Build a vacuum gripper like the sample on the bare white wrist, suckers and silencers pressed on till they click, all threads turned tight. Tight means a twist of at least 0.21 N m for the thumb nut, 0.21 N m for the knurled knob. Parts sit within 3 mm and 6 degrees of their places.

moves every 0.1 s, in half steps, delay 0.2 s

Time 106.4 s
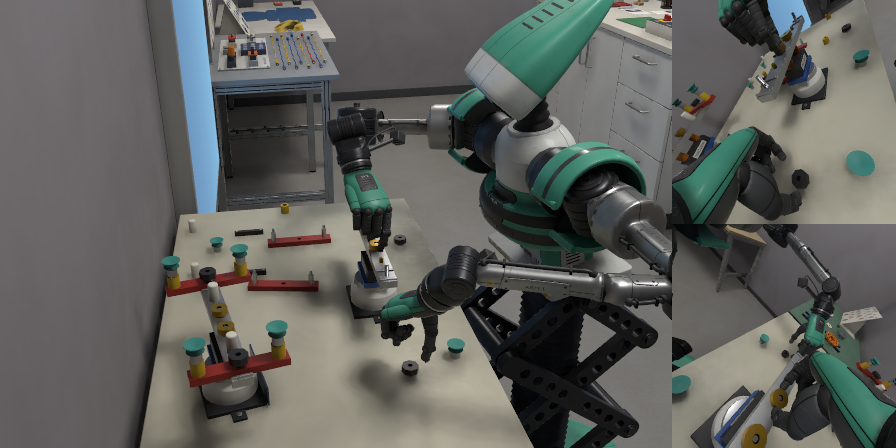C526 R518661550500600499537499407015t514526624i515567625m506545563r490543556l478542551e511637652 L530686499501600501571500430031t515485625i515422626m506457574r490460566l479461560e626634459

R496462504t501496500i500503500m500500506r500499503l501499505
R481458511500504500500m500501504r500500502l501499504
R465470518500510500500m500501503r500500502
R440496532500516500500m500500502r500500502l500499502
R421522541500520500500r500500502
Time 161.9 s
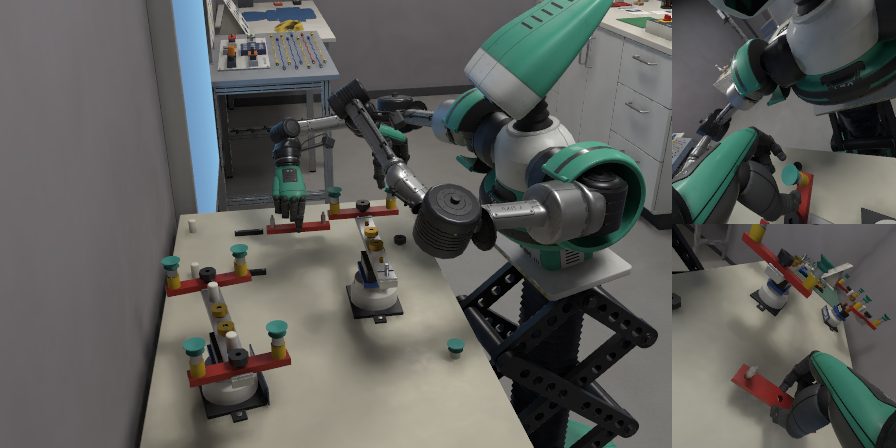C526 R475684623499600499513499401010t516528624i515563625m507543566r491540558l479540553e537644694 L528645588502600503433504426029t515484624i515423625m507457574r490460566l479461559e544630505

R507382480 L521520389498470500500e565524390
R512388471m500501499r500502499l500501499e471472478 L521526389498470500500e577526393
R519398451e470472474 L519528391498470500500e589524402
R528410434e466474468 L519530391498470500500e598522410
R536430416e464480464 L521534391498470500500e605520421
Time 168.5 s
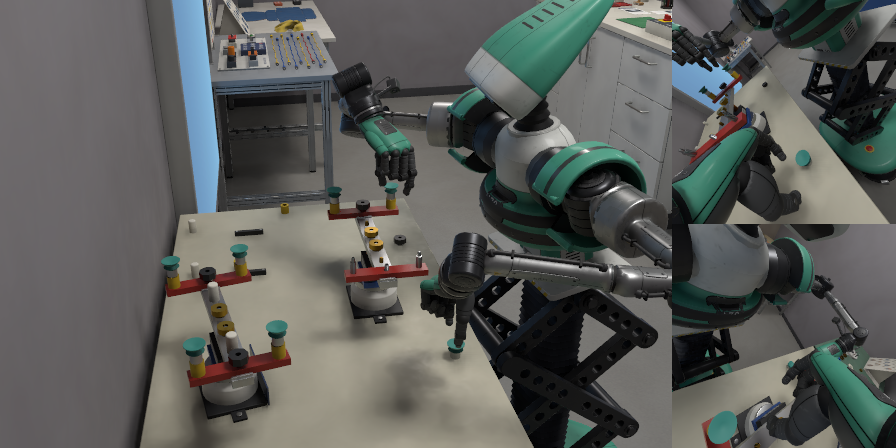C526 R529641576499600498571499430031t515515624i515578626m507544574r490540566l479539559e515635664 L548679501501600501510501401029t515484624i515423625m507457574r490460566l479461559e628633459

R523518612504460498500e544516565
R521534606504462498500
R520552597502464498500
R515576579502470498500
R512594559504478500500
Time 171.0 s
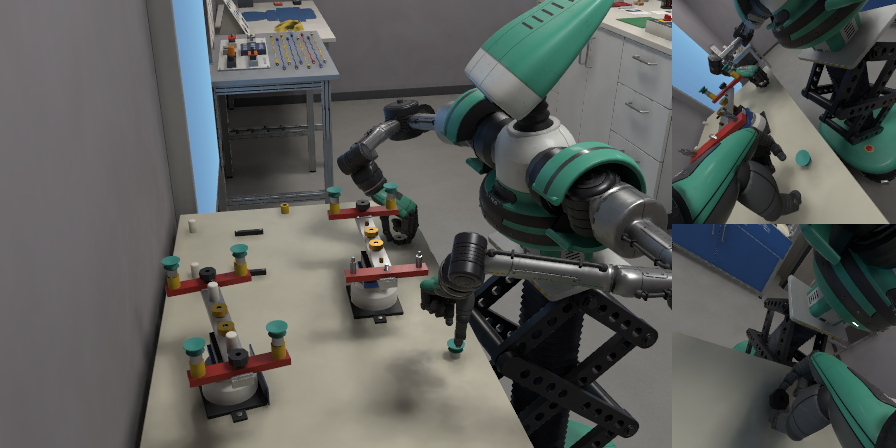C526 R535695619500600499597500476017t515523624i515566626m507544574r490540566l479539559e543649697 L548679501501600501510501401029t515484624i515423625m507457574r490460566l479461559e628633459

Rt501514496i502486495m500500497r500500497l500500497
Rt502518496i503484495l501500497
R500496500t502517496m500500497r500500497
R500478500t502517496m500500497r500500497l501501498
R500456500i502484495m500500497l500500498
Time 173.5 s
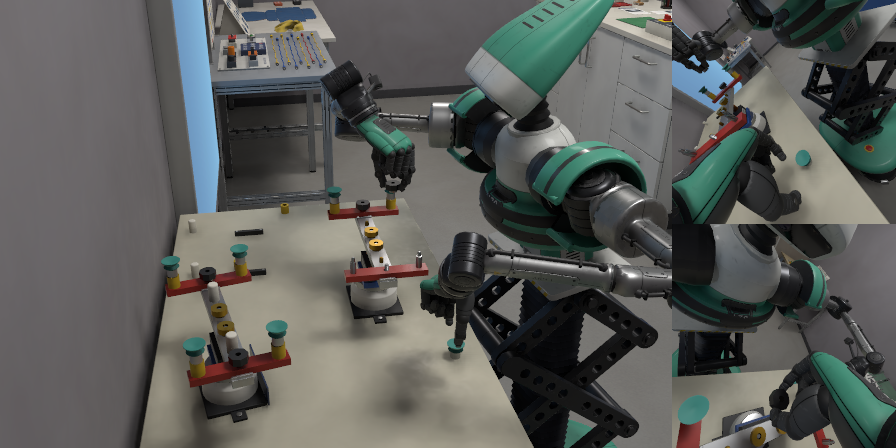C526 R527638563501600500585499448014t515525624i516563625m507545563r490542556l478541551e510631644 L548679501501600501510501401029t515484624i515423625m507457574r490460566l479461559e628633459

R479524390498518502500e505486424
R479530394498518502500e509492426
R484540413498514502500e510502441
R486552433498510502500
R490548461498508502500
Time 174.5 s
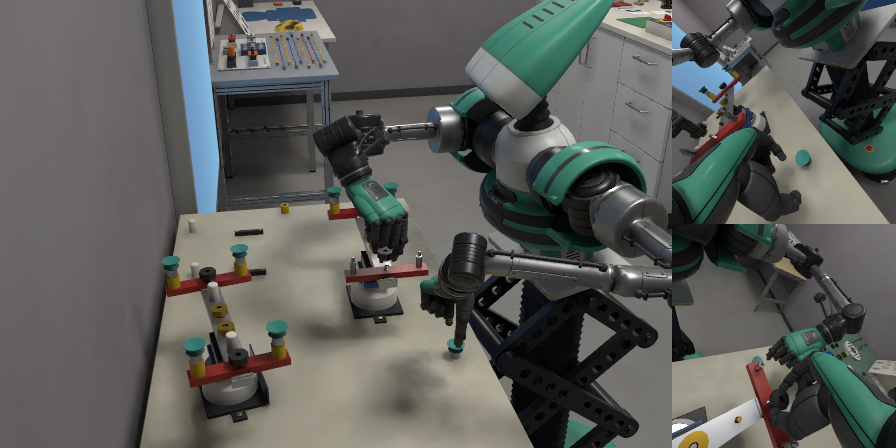C526 R522653525500600500572500430014t515525624i516563625m507545563r490542556l478541551e513631617 L548679501501600501510501401029t515484624i515423625m507457574r490460566l479461559e628633459

hold
hold
R500502500
hold
hold
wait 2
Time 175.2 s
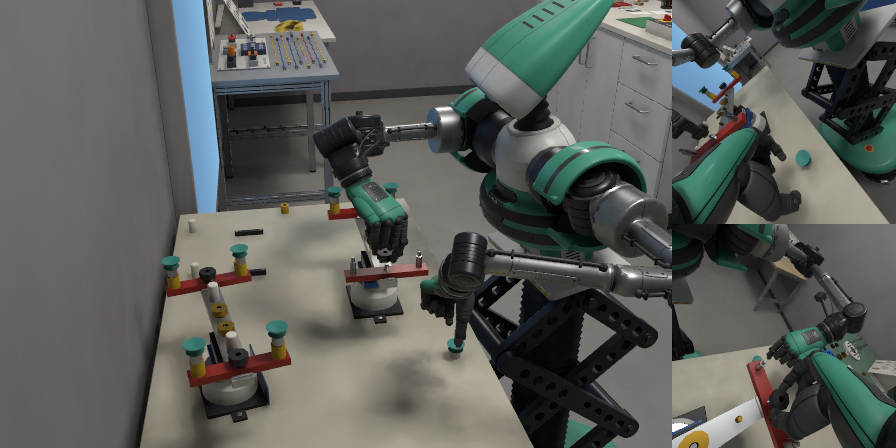C526 R522654525500600500572500430014t515525624i516563625m507545563r490542556l478541551e513632618 L548679501501600501510501401029t515484624i515423625m507457574r490460566l479461559e628633459

R504498500
R504502498500500502500
R502506498t504517495i502485495m500500499r500501500l500501500
R502508500
R500508502
R500508502
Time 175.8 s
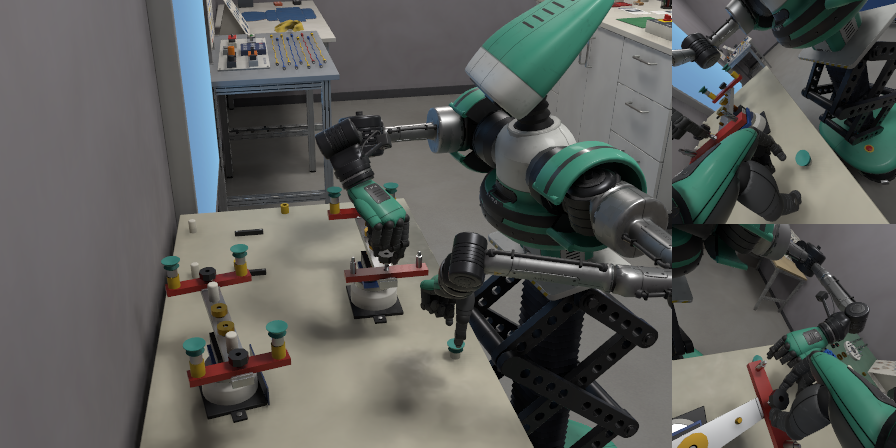C526 R522655524499600500572501430014t516525624i515564625m507545563r490542556l478542551e513632617 L548679501501600501510501401029t515484624i515423625m507457574r490460566l479461559e628633459

R500508500t501516496
R500510500
R500508500
R502506500
hold
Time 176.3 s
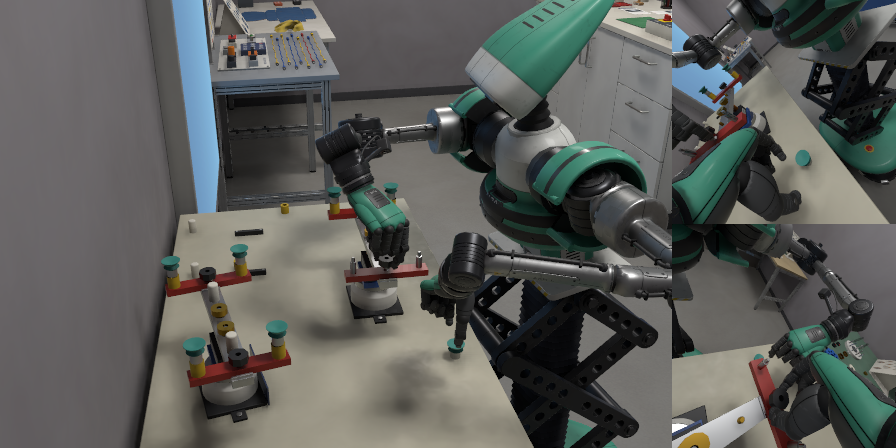C526 R522657524499600500572500430014t516526624i515564625m507545562r490543556l478542551e513633618 L548679501501600501510501401029t515484624i515423625m507457574r490460566l479461559e628633459

hold
R500500502t500508498i501492498
R500500502500500498500t501500500i500499500
Rt500499500i500501500
Rt500498500i500501500
Rt500498500i500501500
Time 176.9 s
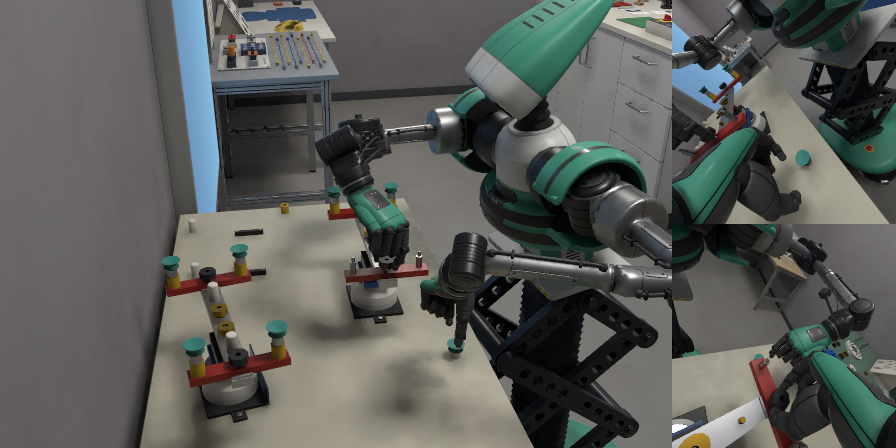C526 R522657525500600500572500430016t516525624i515565626m507545562r490543556l478542551e513634618 L548679500501600501510501401029t515484624i515423625m507457574r490460566l479461559e628633459

R502498504t500497500i500502500
R508498525t500495500i500508499m500499504r500499502l501498502
R511496541t500497500i501509499m500498507r500498506l500499503
R490496523t499498500i500506500m499499509l501498505
R464498492i500501500l500499504e503490488
R445500484m500500505r500500502
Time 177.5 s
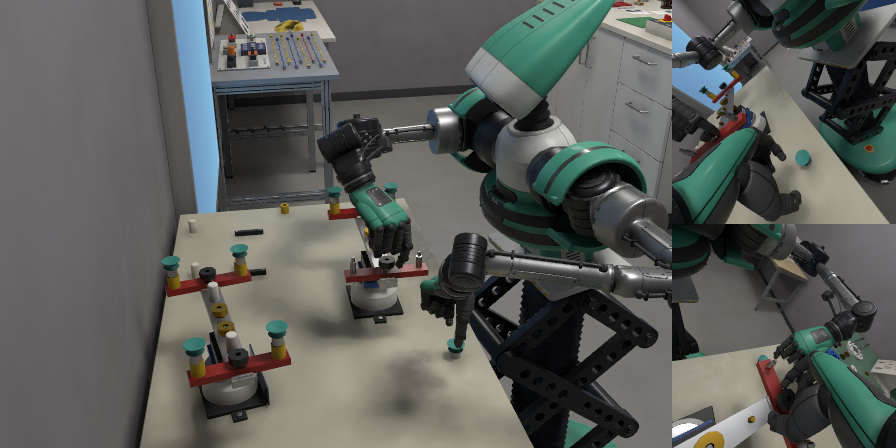C526 R523657529500600500572500430024t516520624i515573625m507544566r490541559l478541553e512635623 L548679500501600501510501401029t515484624i515423625m507457574r490460566l479461559e628633459

R436500502500500500500m500500503r500500502l500500502
R455502541i500489500r500500502
R489502569i501485500r500500502l501500502
R541500551i503483500r500500502
R578498507e499502518
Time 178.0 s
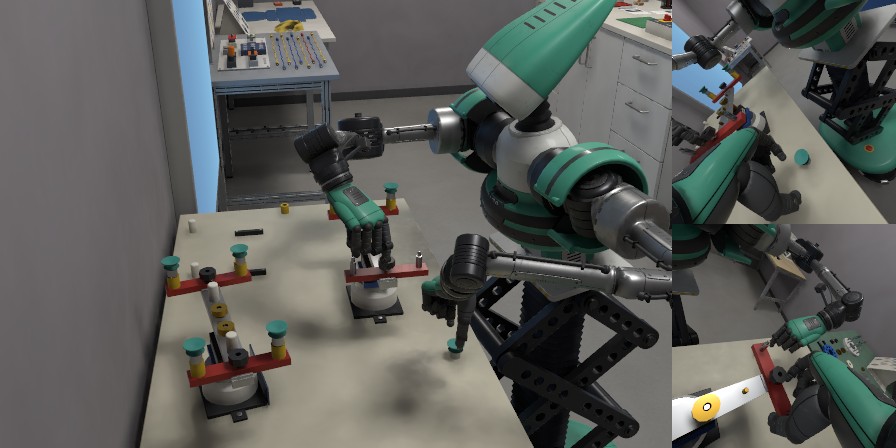C526 R512657529500600499572499430030t515519624i512585625m506543574r490541564l478540558e512634622 L549679500501600501511501401029t515484624i515423625m507457574r490460566l479461559e628633459

R549498461i500501500l500499501
R494502441i500504500
R451502459i500504500
R430502493i498503500
R449504541 L496500502
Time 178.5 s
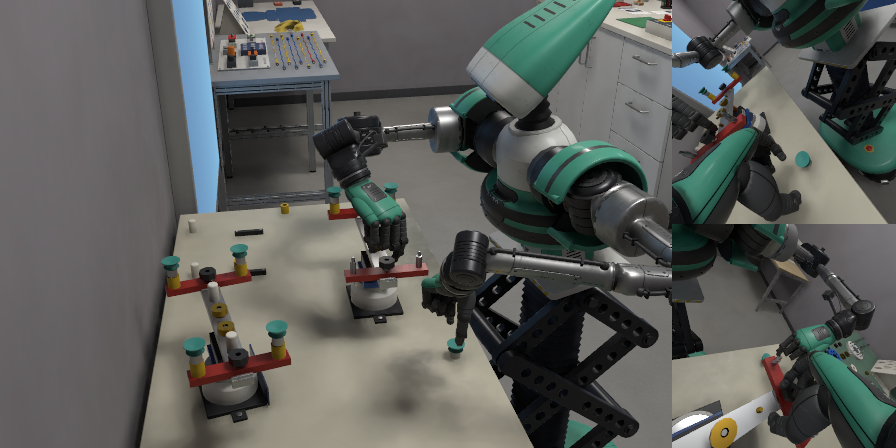C526 R521657530501600500573499431023t515519624i517572625m506543574r490540566l478539560e512634623 L549679501501600501510501401029t515484624i515423625m507457574r490460566l479461559e628633460

R487502571i500487499
R541500551i502485500e492506556
R580498509i502490499
R546498463i501499500
R492500441i500503500
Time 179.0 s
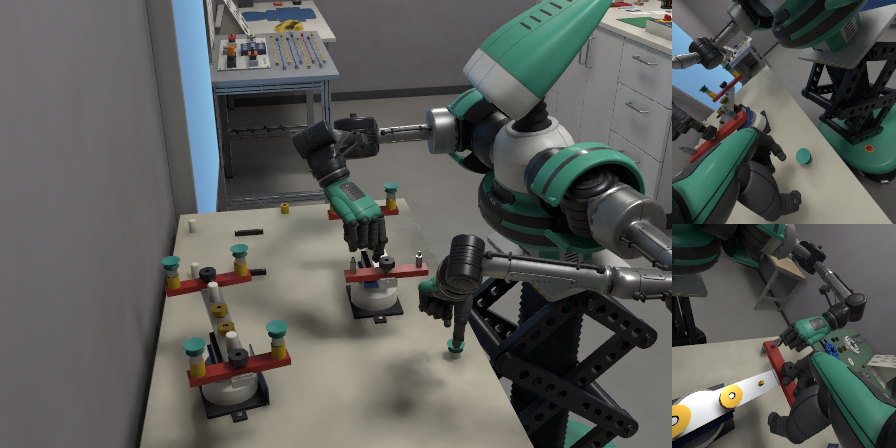C526 R514658535501600499571499430025t515519624i514574625m506543574r490540566l478539560e510635628 L548679501501600501510501401029t515484624i515423625m507457574r490460566l479461559e628633459

R450504461
R432504496i498502500
R451504541i498492500
R487502571i500487500e490506565
R539500551i502486500
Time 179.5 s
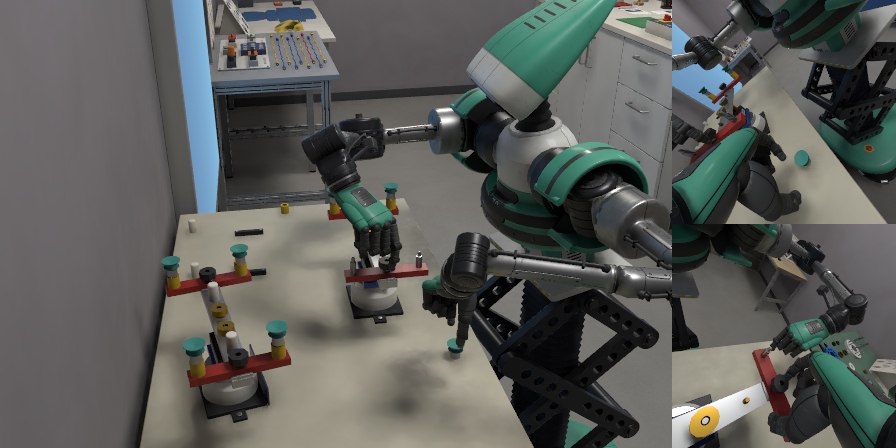C526 R515657527501600499572499431030t515519624i514585625m506543574r490540566l478539560e512634619 L549679500501600501510501401029t515484624i515423625m507457574r490460566l479461559e628633459

R582498509i503487499
R548496463i501498500
R494500443i500502500
R450502461i499504500
R430504495i498503500
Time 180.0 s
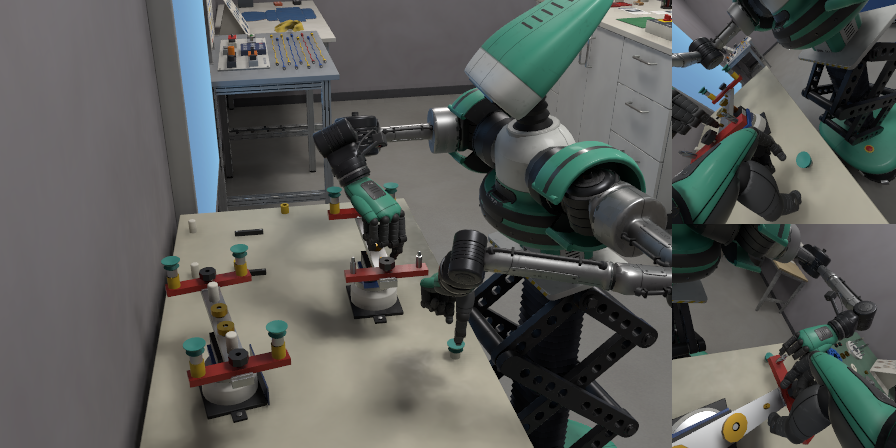C526 R521657533500600499572499430023t515519624i515570625m506543574r490540566l478539560e511635626 L549678501501600501510501401029t515484624i515423625m507457574r490460566l479461559e628633460

R449504541i498493499e496498532
R487502571i500487500
R541500551i502486500
R578500507i502491499
R544496463i501499500
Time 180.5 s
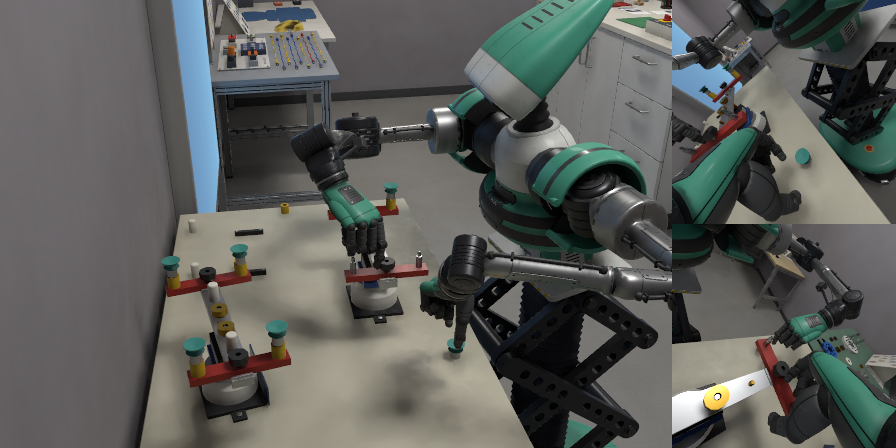C526 R511658533500600499571499430026t515519624i513578625m506543574r490540566l478539560e511634625 L548679500501600501510501401029t515484624i515423625m507457574r490460566l479461559e628633459

R492502443i500503500
R450502461
R432504496i498502500
R451504541e494498534
R487502571i500487500
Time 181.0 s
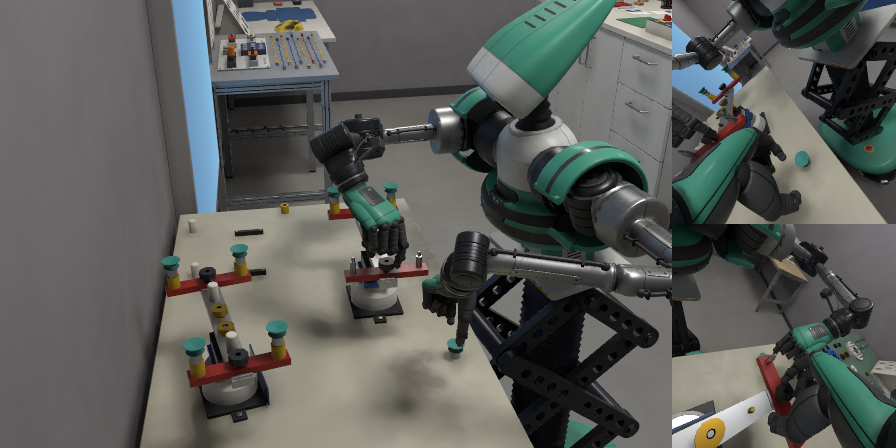C526 R519657527501600500573499431028t515519624i516582626m506543574r490540566l478539560e512635620 L549679501501600501510501401029t515484624i515423625m507457574r490460566l479461559e628633460

R539498551i502486500
R581498513i503484499
R550496465i501497499
R494502441i500502500
R453502447i500504501
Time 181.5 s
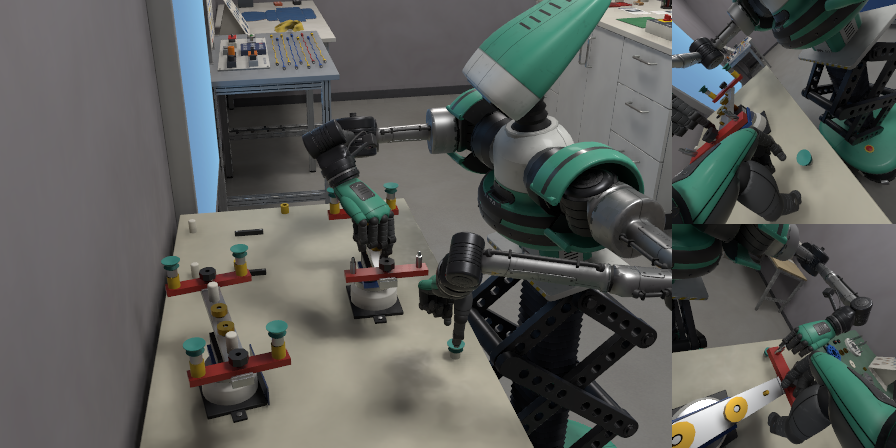C526 R519658535500600499571499430023t515519624i515571625m506543574r490540566l478539560e510636628 L548679501501600501510501401029t515484624i515423625m507457574r490460566l479461559e628633459

R438504462i498505501
R470504472e506484470
R519500479i499497499e503490486
R544496499
R541496517
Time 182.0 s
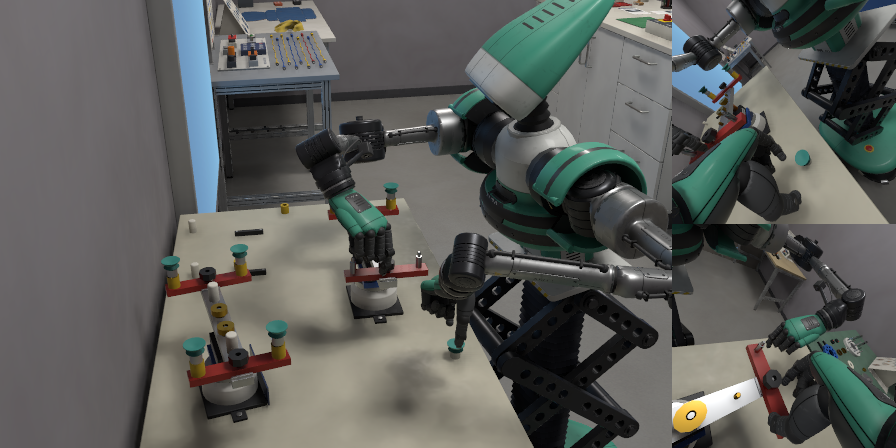C526 R515658523501600500572499431025t515519624i515575626m506543574r490540566l478539560e513633615 L548679500501600501510501401029t515484624i515423625m507457574r490460566l479461559e628633459

R521498519
hold
hold
hold
R502496498t500502500i500498500
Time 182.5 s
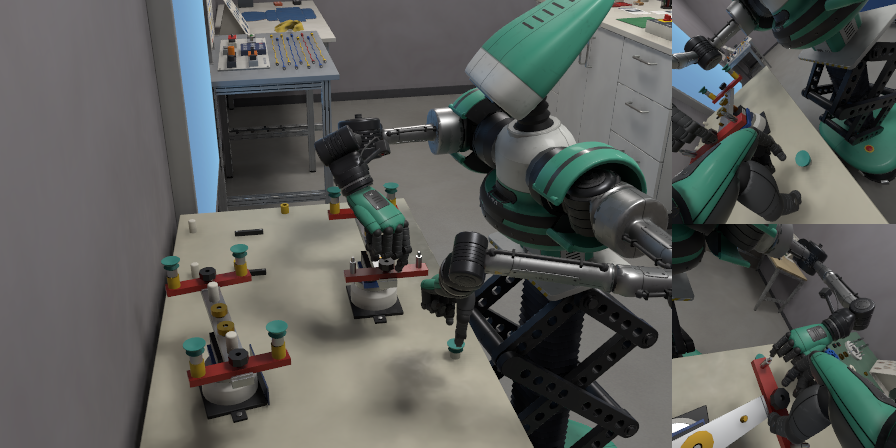C526 R522658525500600499572499430025t515519624i515575625m506543574r490540566l478539560e512634619 L548679501501600501510501401029t515484624i515423625m507457574r490460566l479461559e628633459

Rt500504500i500496500
hold
Rt500503500i500496500
Rt500503500i500496500
R500500500t500503500i500496500
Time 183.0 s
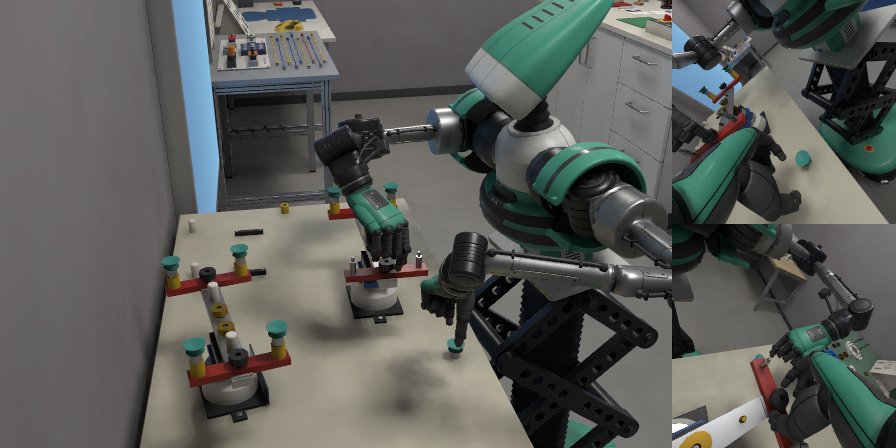C526 R522657525500600499572499431020t515523624i515571625m506543574r490540566l478539560e512634618 L548679501501600501510501401029t515484624i515423625m507457574r490460566l479461559e628633459

Rt500503500i500496500
R500500500500502500500t500503500i500496500
R500500500500510500500t500503500i500501500
R500500502500520500500t500505499i501495499
R500500502500526500500t502518495i503481494m500500498r500500498l501501498
R500498500500526500500t503530489i505469488m500500497r500500497
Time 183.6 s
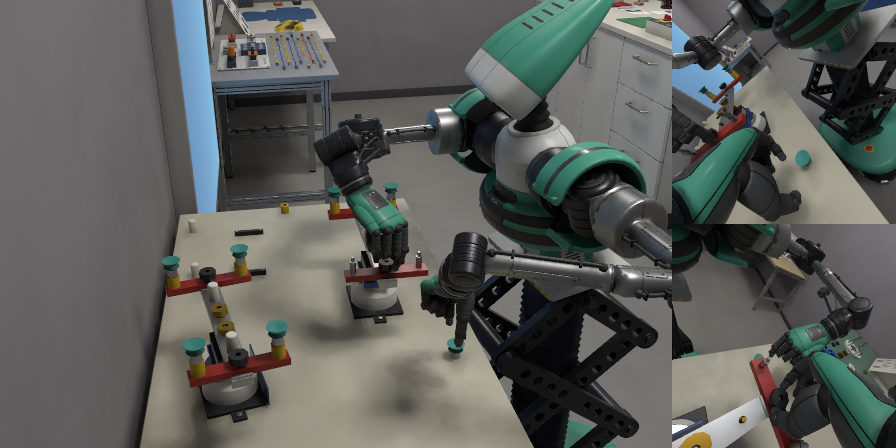C526 R522658525500600499570499429015t515526624i515568625m506543574r490540566l478539560e512634619 L548679501501600501510501401029t515484624i515423625m507457574r490460566l479461559e628633459

R500498500500526500500t505533486i506467485m500500497l501500497
R500498500500528500500t505534486i506467485m500500497r500500497l501500497
R500498502500528500500m500500497r500500497e498488524
R498498502498526500500m500500497r500500497l500500498
R498498500498526502500t509534485m500500497r500500497l500500498
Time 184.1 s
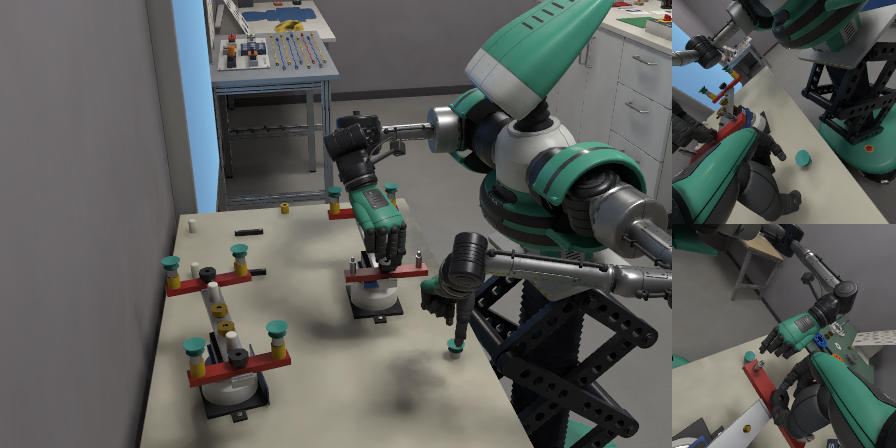C526 R522658525500600500551500414011t512529624i515565625m506543571r490540563l479539556e511633624 L548679501501600501510501401029t515484624i515423625m507457574r490460566l479461559e628633459

R496498500500526500500
R496498500500520500500t512534485m500500497r500501497l500501498
R496498500500514500500
R496498500500512500500
R496498500500510500500t514534485m500501498r500501499l500501499
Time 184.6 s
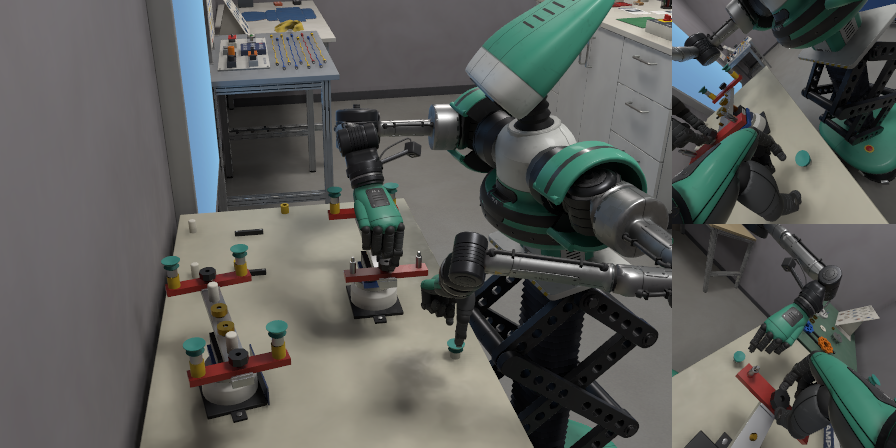C526 R522658525501600500532499405010t509529623i516564625m506543566r490540558l479540553e511631628 L549679501501600501510501401029t515484624i515423625m507457574r490460566l479461559e628633459

R496498502500510502500
R496498502500510502500
R496498500500510500500m500501499r499501499l500501499
R496498500500510500500
R496498502500510500500
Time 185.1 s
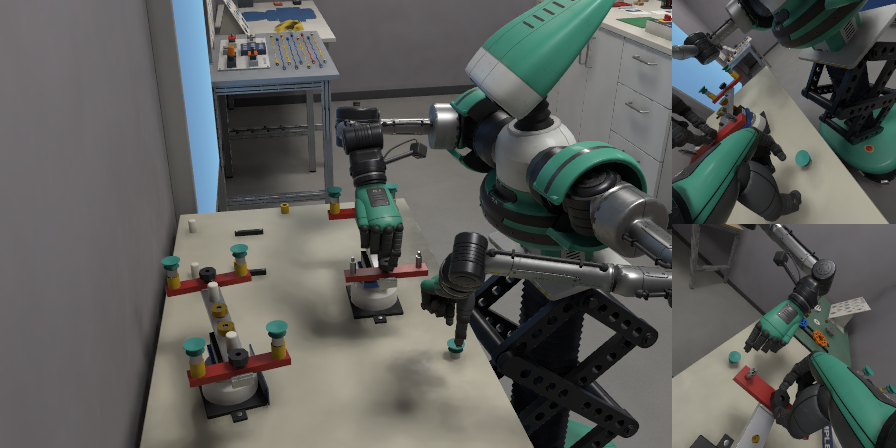C526 R522658525500600499524499403011t510529623i516564625m506544563r490542557l478541552e511630630 L548679501501600501510501401029t515484624i515423625m507457574r490460566l479461559e628633459

R498498502500512500500t514535485
R496498502500512500500
R496498502500510502500e500488504
R498498502500510502500t515535484i505469486r500501500
R500500500500498500500
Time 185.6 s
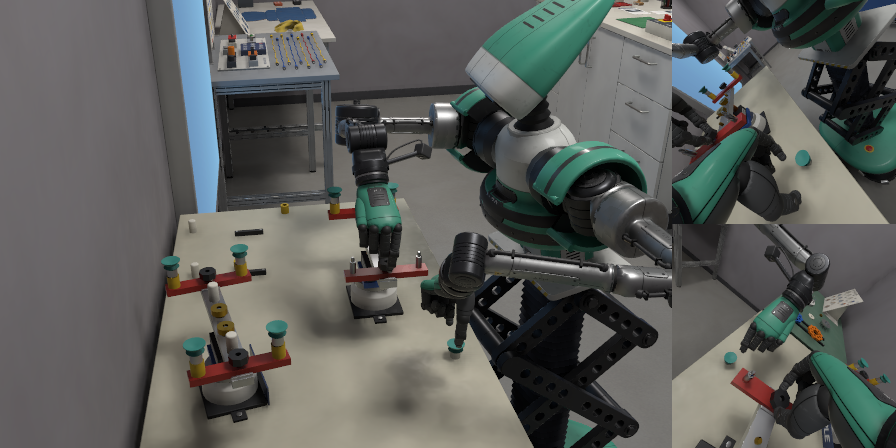C526 R522658525501600500516499401011t510529624i516564625m506545563r490542556l478542551e510629631 L548679501501600501510501401029t515484624i515423625m507457574r490460566l479461559e628633459

hold
R502500500500498498500
Rt515534484i504468485
hold
R502500500500502500500
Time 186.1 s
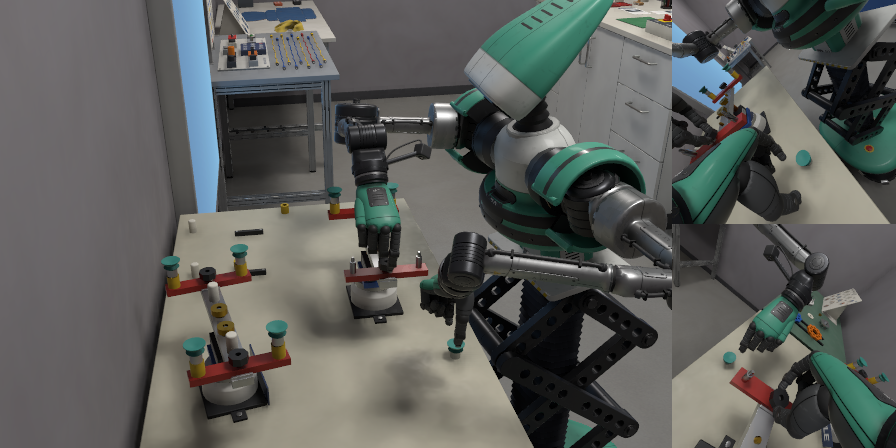C526 R522658525501600499516499401011t512529623i518565625m506545563r490543556l478542551e510629631 L548679501501600501510501401029t515484624i515423625m507457574r490460566l479461559e628633459

R500498502500510500500t516535484i505469486
R500500500500500500500
hold
hold
hold
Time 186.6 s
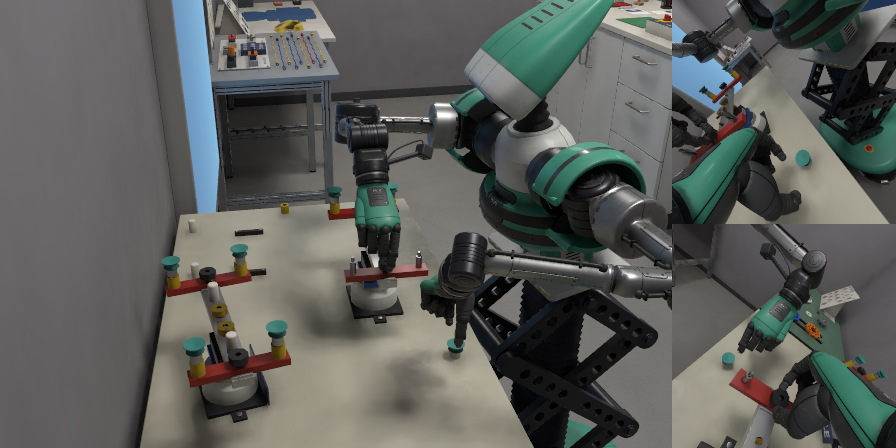C526 R522658525501600499515499401011t513529624i517564625m506545563r490543556l478542551e510629631 L548679501501600501510501401029t515484624i515423625m507457574r490460566l479461559e628633459

hold
R502500500500508500500
R502500500500514500500
R502500500500512500500t516535484
hold
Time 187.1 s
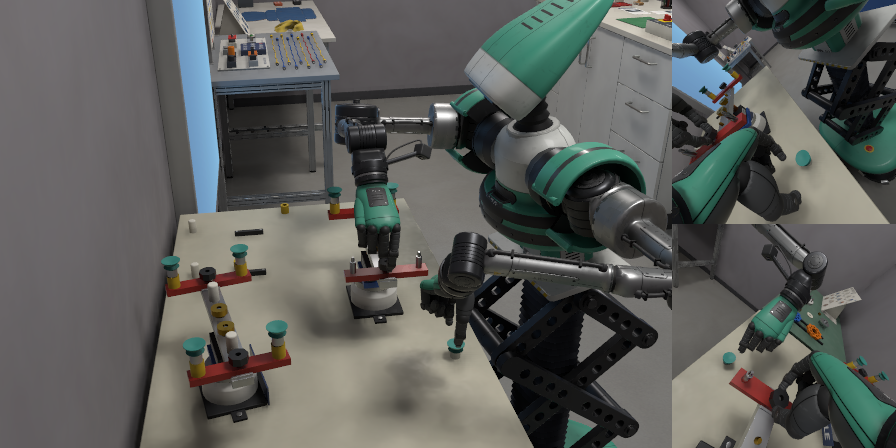C526 R522658525501600499514499401011t513529624i517564625m506545563r490543556l478542551e510629631 L548679501501600501510501401029t515484624i515423625m507457574r490460566l479461559e628633459

hold
R502498500t513527490i503475490
Rt504510498i500491498
R504498500t499500500i499500500
Rt499499500i497501500
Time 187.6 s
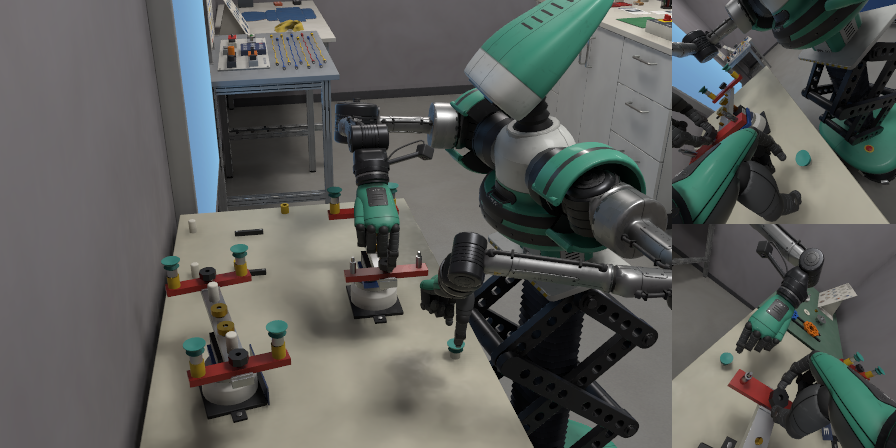C526 R521658525501600499510499401012t515529624i521564625m506545563r490543556l478542551e510628631 L548679501501600501510501401029t515484624i515423625m507457574r490460566l479461559e628633459

Rt501499500i499502500
Rt501498500i499502500
Rt501494500i499506500m500499502r500499501l500499501
R500496500t502490500i499509500m500499505r500500503l500500503
R500478502t501493500i498507500m500500506r500499504l500499504
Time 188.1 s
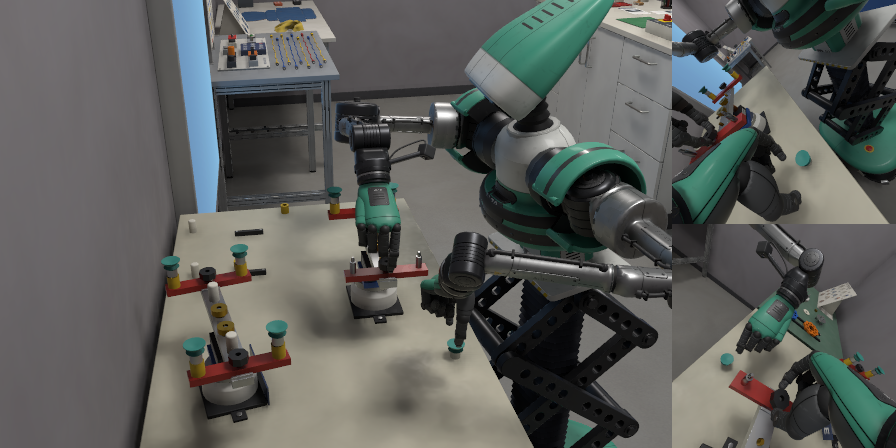C526 R522658525501600499510499400017t513525624i517568626m506545563r490543556l478542551e510628631 L548679501501600501510501401029t515484624i515423625m507457574r490460566l479461559e628633459

R496460504500502500500t501497500i498503500m500500506r500499503l501498506
R483452517500508500500m500500506r500497504
R466456534500514500500m500499505r500498504l501500502
R444476556500522500500r500498503l500500502e503486552
R427498569500528500500t500501500r500500502e504496566
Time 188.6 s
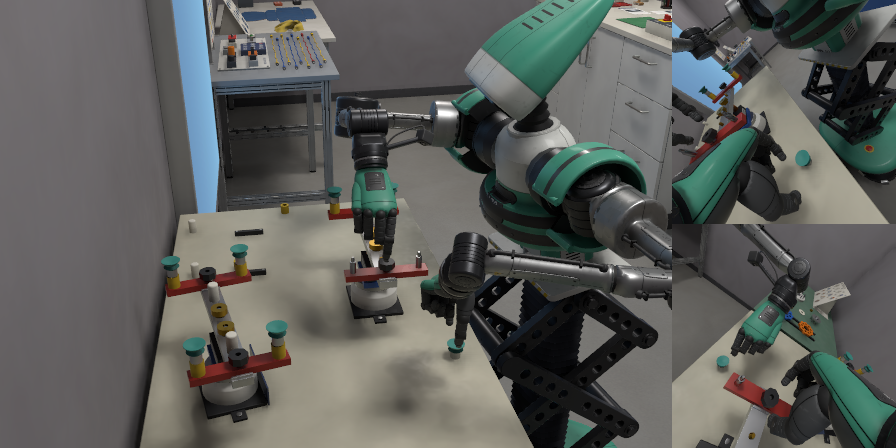C526 R520650527501600499506499400027t515518624i515575626m506544572r490540562l478540558e511625632 L548679500501600501510501401029t515484624i515423625m507457574r490460566l479461559e628633459

R421514577500530500500r500500502e505508571
R421522579500532500500e509512573
R421526577502532502500l501499501
R421528577502532502500
R423530575502530500500
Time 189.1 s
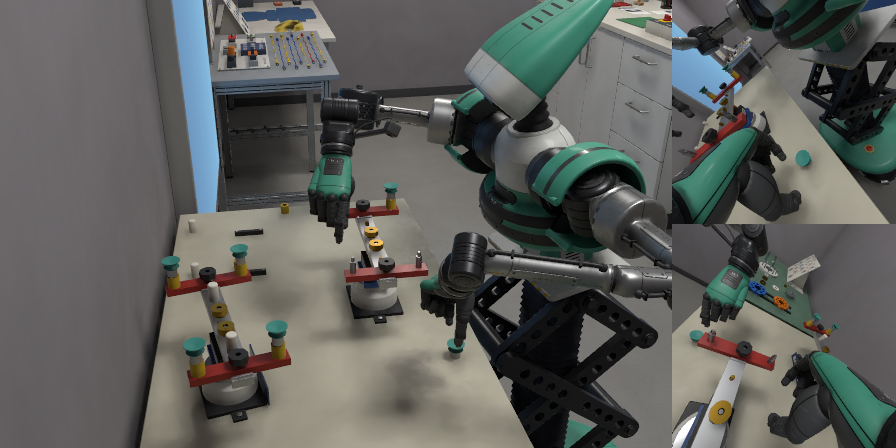C526 R500651544501600499480499402026t515518624i515575626m506543574r490540565l478540559e511625648 L548679501501600501510501401029t515484624i515423625m507457574r490460566l479461559e628633459

R423532577500530500500
R423534575500532500500
R423536575502532500500e515510539
R423534575502530500500e516506535
R423534575502530502500e516510533
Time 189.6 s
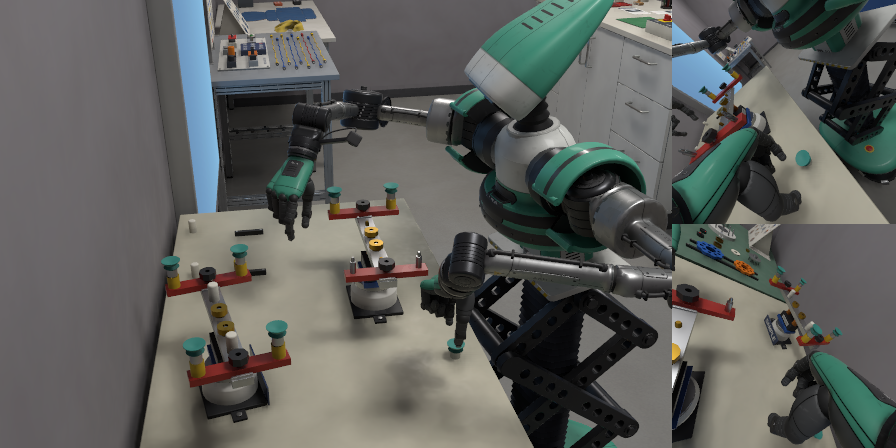C526 R478660563501600499454499411026t515518624i515575626m506543574r490540566l479539560e514630663 L548679501501600501510501401029t515484624i515423625m507457574r490460566l479461559e628633459

R423538575500530502500e512512525
R425540575500530500500
R425542573500530500500
R427544571502530502500
R438548562502526502500
